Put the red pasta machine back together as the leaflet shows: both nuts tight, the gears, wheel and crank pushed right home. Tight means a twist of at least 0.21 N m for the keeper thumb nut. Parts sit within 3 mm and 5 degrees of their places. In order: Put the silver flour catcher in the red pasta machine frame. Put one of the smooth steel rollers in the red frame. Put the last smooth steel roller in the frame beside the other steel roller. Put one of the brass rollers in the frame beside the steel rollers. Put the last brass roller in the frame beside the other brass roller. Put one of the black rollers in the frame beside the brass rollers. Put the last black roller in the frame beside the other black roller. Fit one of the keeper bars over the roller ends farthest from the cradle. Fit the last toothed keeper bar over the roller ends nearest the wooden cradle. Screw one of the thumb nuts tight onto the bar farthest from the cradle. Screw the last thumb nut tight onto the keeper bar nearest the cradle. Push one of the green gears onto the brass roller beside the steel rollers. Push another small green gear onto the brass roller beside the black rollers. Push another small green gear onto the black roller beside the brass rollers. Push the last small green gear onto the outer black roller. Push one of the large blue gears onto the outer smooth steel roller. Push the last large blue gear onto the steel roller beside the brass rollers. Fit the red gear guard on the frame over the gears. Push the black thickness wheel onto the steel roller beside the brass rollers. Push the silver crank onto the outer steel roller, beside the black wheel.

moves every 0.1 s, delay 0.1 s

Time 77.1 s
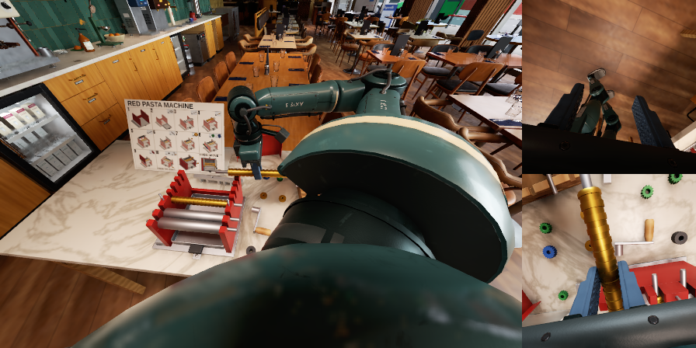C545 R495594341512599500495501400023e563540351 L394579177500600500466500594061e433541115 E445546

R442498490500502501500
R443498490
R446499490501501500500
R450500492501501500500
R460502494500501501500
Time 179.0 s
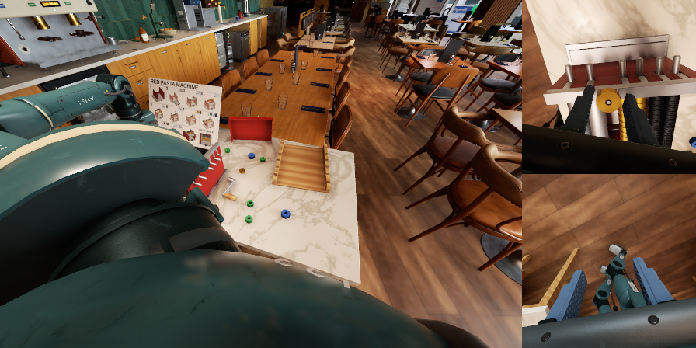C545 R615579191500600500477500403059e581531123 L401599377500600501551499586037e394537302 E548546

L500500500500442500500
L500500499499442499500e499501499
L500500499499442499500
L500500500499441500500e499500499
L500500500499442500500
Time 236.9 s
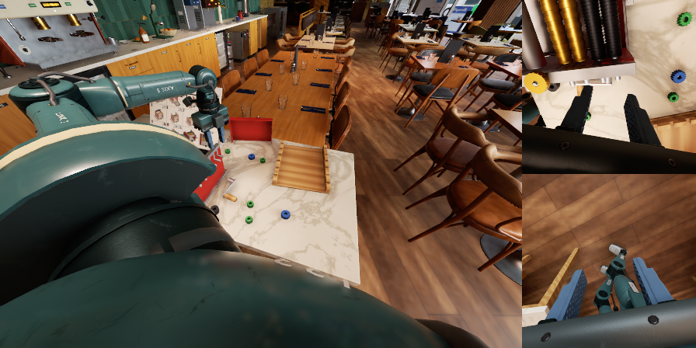C545 R615580191500600500477500403059e581531123 L461596379500600499564501577041e410536329 E548546

L527518523501452500500
L527518523501452500500
L528517523501452500500
L529518523500451500500
L529519521500451500500
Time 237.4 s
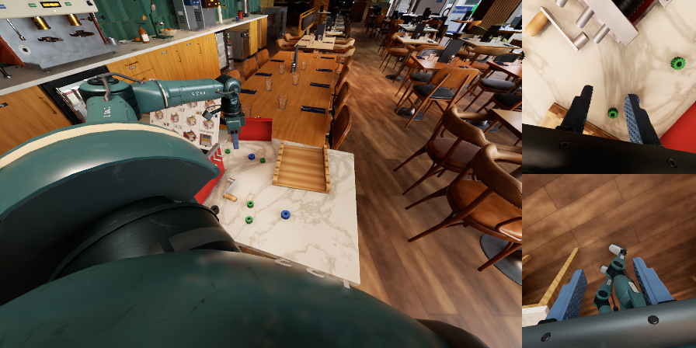C545 R615580191500600500477500403059e581531123 L477606394500600500471500596041e425540342 E548546

L528520518500452501500e533506516
L529521516501452501500e534507514
L530521515501452500500e533510511
L529522512500454500500
L526520510500457500500
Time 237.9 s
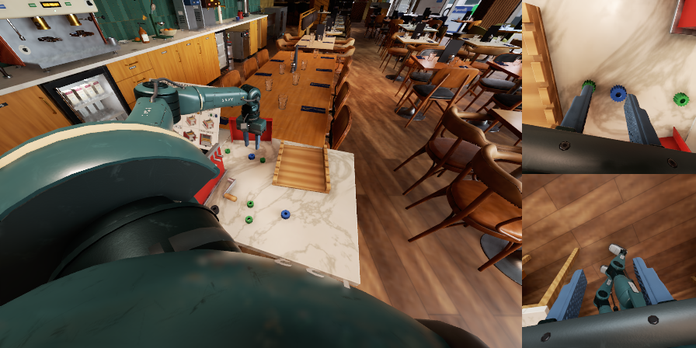C545 R615580191500600500477500403059e581531123 L492616403500600499410500544041e444545350 E548546

L522517508501465500500
L515512505501475501500
L509507503500485500500
L504503502500494500500
hold
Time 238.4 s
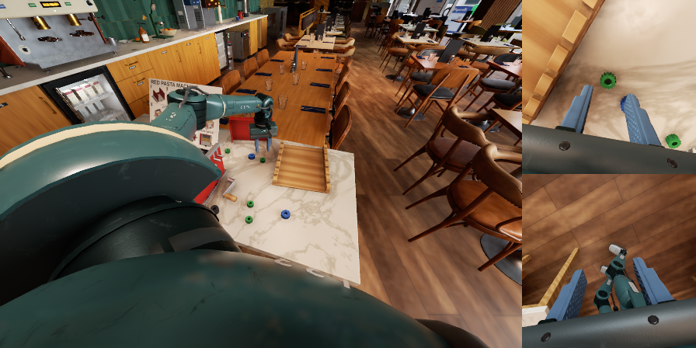C545 R615580191500600500477500403059e581531123 L503625407500600500402500480041e457549352 E548546

hold
hold
L498511501
L497522502
L498526501500500500500
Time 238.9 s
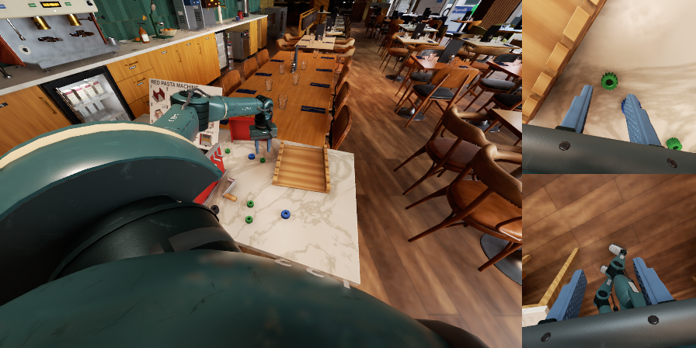C545 R615580191500600500477500403059e581531124 L503629408500600500402500479041e458550353 E548546

L500524501500500500497
L500522501
L500519500
L500512500
hold
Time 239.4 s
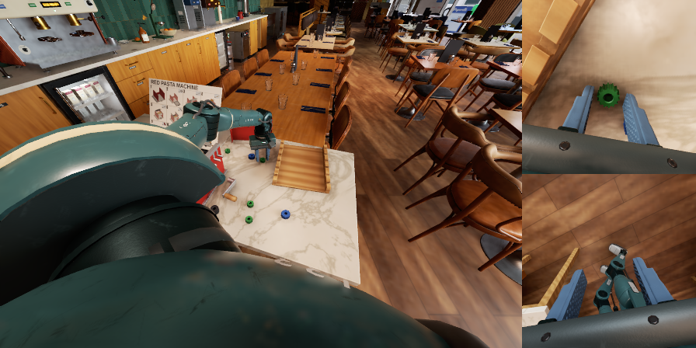C545 R615580191500600500477500403059e581531123 L503640408500600499402500479038e463556352 E548546

hold
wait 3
L500500500501500500463
hold
L500500500500500500500
hold
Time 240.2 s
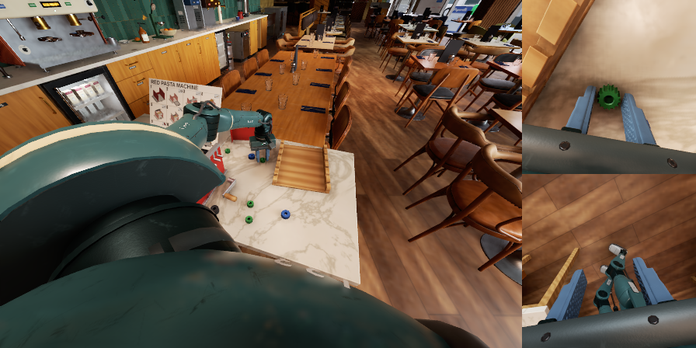C545 R615580191500600500477500403059e581531123 L503641408500600500402500479029e463557352 E548546

L500500500
hold
L500494500
L500484500
L499474500
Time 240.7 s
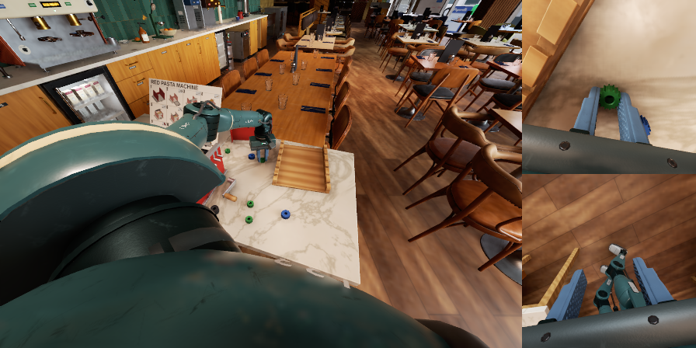C545 R615580191500600500477500403059e581531123 L503641408500600500402500479023e462556352 E548546

L500468500
L500463500
L500458499499500500500
L500461499
L500470500
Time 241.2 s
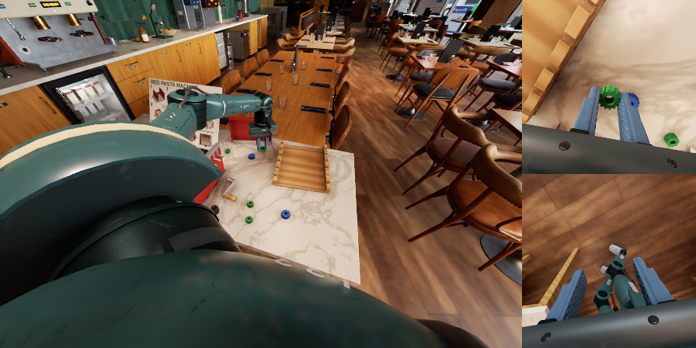C545 R615580191500600500477500403059e581531123 L503622408500600500402500479023e456548352 E548546

L500483500
L500493500
L500499500
hold
hold
hold
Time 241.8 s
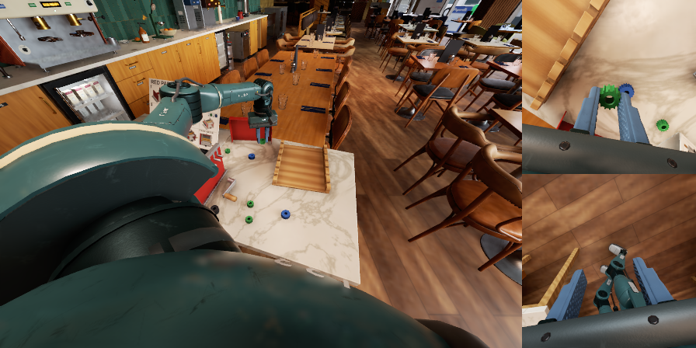C545 R615580191500600500477500403059e581531123 L503613408500600500402500479023e454545353 E548546

hold
B499502500
B496505500
B493510500
B490514500
B487518500
B484521500
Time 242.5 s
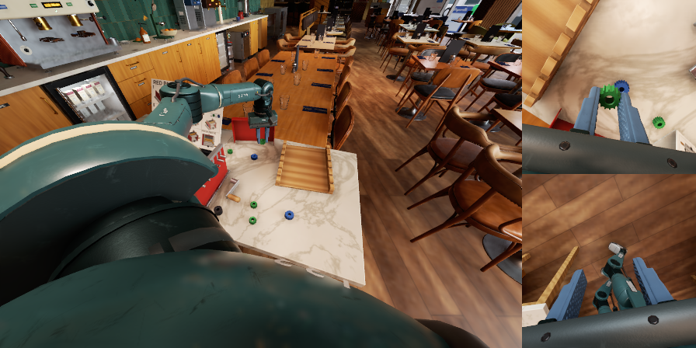C545 R615580191500600500477500403059e581531124 L503613408500600500402500479023e454545353 E548546

B482524500
B481527501
B479530501
B477532500
B475534500
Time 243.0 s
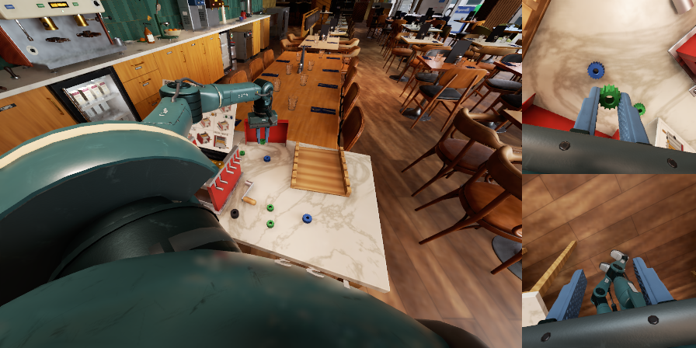C545 R615580191500600500477500403059e579531124 L503613408500600500402500479023e452545353 E548546

B473536500
B472537500
B472538500
B472539501
B472539501
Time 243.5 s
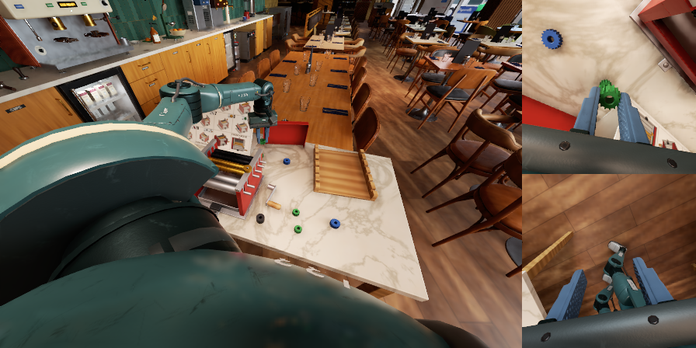C545 R615580191500600500477500403059e581531123 L503613408500600500402500479023e454545353 E548546

B473538500
B473537500
B474536500
B475535500
B476533500
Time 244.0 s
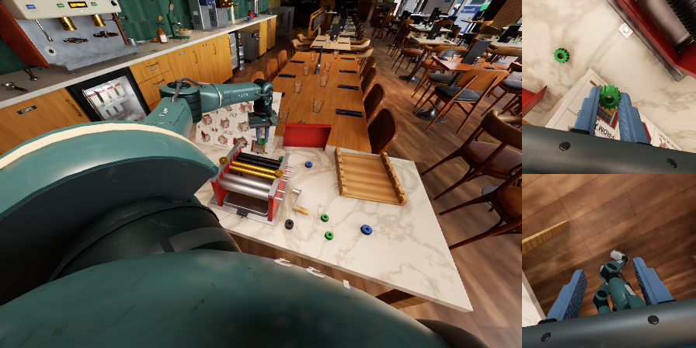C545 R615580191500600500477500403059e581531123 L503613408500600500402500479023e454545353 E548546

B478530501
B480527501
B482524500
B485521500
B488518500
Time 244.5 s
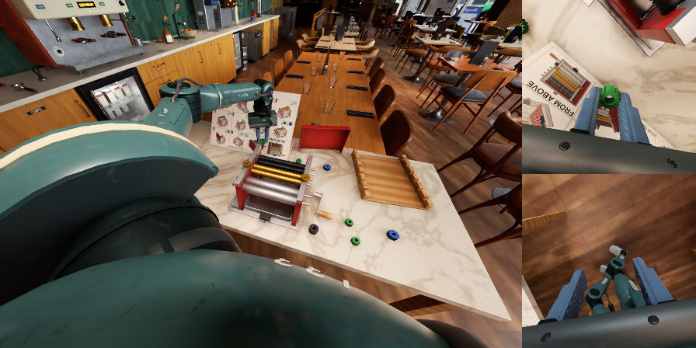C545 R615580191500600500477500403059e581531123 L503613408500600500402500479023e454545353 E548546

B490514500
B492510500
B495506500
hold
hold
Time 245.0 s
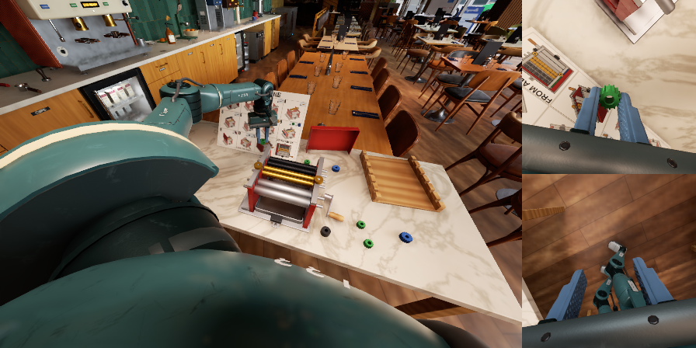C545 R615580191500600500477500403059e581531123 L503613408500600500402500479023e454545353 E548546

hold
hold
hold
hold
hold
